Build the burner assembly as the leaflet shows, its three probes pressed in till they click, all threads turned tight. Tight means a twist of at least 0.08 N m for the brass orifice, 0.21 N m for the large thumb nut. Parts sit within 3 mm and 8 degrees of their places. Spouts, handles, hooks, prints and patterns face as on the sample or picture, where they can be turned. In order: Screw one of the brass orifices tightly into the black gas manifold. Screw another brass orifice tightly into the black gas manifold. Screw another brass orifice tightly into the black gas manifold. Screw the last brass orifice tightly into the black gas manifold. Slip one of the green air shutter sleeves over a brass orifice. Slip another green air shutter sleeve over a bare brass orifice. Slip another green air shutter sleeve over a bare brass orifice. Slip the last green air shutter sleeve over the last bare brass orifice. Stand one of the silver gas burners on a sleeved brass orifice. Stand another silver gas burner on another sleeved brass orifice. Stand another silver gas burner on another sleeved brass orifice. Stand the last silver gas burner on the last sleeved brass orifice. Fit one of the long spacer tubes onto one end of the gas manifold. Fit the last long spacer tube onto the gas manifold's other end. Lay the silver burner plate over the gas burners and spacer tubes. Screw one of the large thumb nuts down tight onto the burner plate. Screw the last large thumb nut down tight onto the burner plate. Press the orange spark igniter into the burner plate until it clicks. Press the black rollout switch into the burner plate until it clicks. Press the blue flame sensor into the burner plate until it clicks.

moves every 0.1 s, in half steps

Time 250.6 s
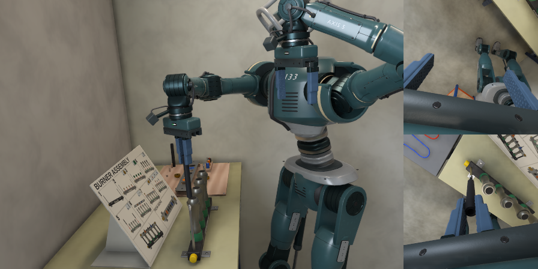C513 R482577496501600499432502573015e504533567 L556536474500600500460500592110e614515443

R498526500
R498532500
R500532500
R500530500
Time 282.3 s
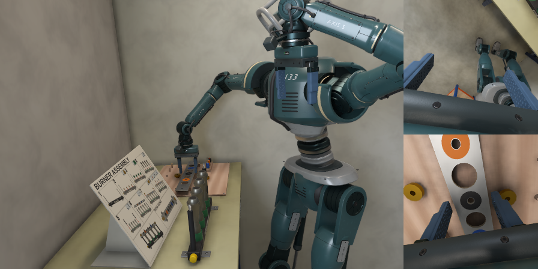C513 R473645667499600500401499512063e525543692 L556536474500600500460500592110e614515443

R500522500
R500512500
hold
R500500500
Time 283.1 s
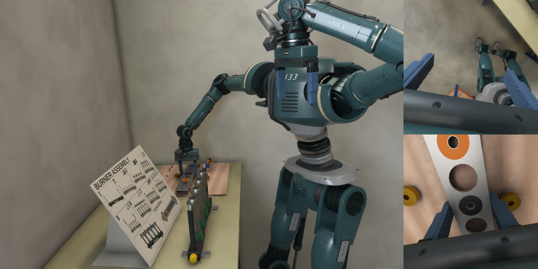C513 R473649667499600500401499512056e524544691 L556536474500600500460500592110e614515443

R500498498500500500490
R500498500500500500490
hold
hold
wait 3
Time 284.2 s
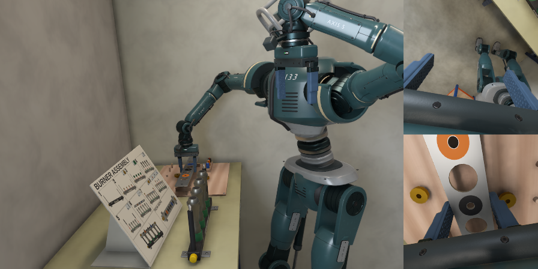C513 R473641663499600500401499512056e526542692 L556536474500600500460500592110e614515443

R509440420
R511446410
R510448406
R510448406
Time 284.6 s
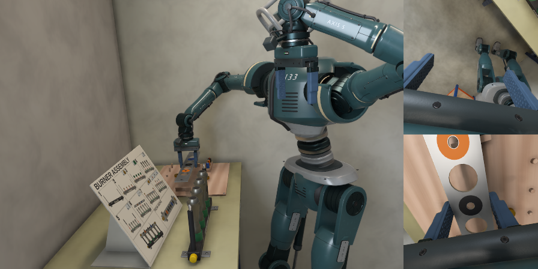C513 R476629644499600500401499512056e525542691 L556536474500600500460500592110e614515443

R510448406
R511448404e462514479
R511448404e455512474
R511448404e448510466
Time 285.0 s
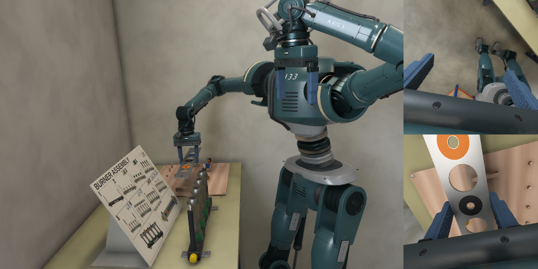C513 R478618624500600500401500512056e517545687 L556536474500600500460500592110e614515443

R512450406
R513450404
R513454403
R511456400
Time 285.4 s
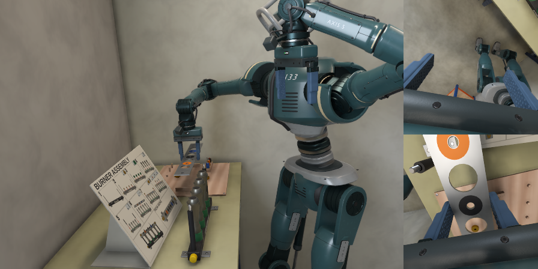C513 R481608603500600500401500512056e504548676 L556536474500600500460500592110e614515443

R512464398
R512474396
R513486394
R513492392
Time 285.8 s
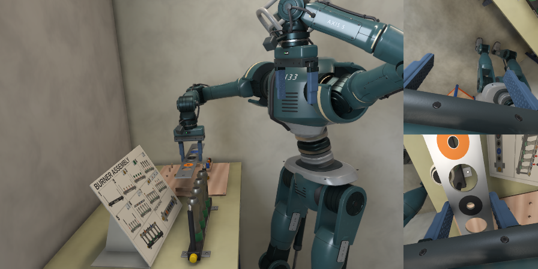C513 R483604584500600500401500512056e491551658 L556536474500600500460500592110e614515443

R513496392e457502395
R513498392e466502392
R515500395
R515500395
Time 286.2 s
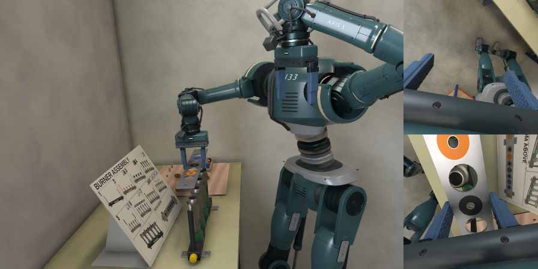C513 R486603558501600500401500512056e483552635 L556536474500600500460500592110e614515443

R513500401
R512500415
R508508446
R503514478
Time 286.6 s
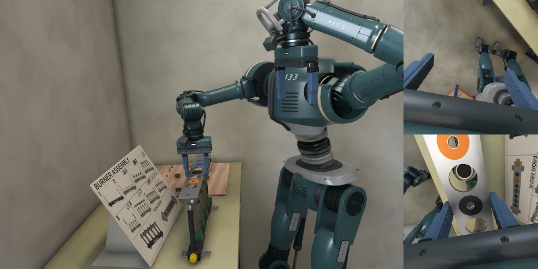C513 R488605543500600500401500512056e482553617 L556536474500600500460500592110e614515443

R499512496
R498504498
hold
hold
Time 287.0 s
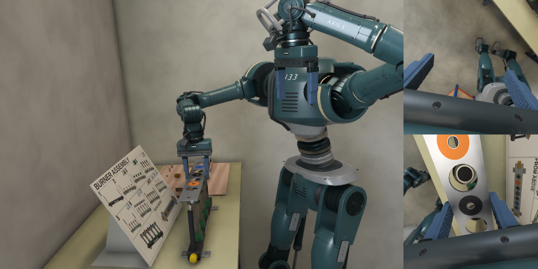C513 R488606542500600500401500512056e483554616 L556536474500600500460500592110e614515443

hold
R500514502
R501530504
R501532504
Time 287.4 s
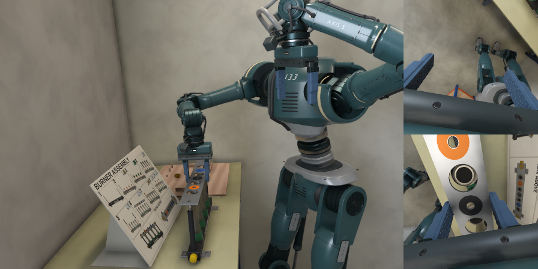C513 R488610543500600500401500512056e483556617 L556536474500600500460500592110e614515443

R500522500
R500512500
hold
hold
hold
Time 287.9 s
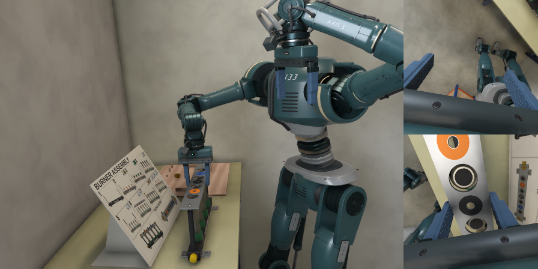C513 R488613543500600500401500512056e483557617 L556536474500600500460500592110e614515443

R500504500
R498510498
R498516498502498498500
R500516500
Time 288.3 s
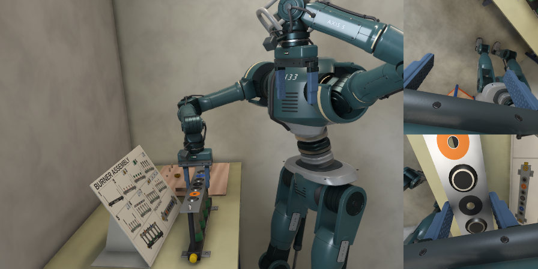C513 R488615542501600501401501512056e483558616 L556536474500600500460500592110e614515443

R500510500500500500500
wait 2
R500498500
R500492500
R500490500
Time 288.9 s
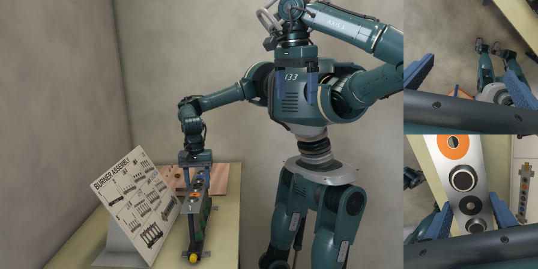C513 R488615542501600501401501512056e483558616 L556536474500600500460500592110e614515443

R500492500498500502500
R500504500
R500512500
hold
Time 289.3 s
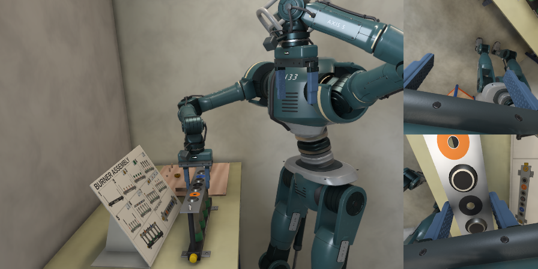C513 R488615542500600500401500512056e484559617 L556536474500600500460500592110e614515443

hold
R500498500
R500492500
R500490500
hold
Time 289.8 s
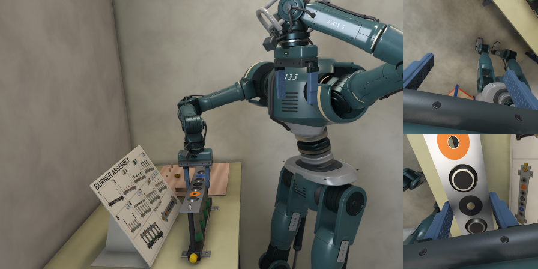C513 R488615542500600500401500512056e483558617 L555536474500600500460500592110e614515443

R500504500
R500510500
R500510500
hold
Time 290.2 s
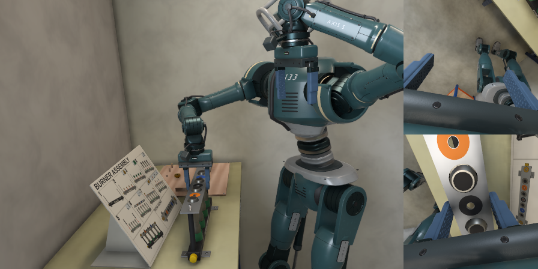C513 R488616542500600499401500512056e484559617 L556536474500600500460500592110e614515443

hold
R500502502500502498511
hold
R500502500500500500500
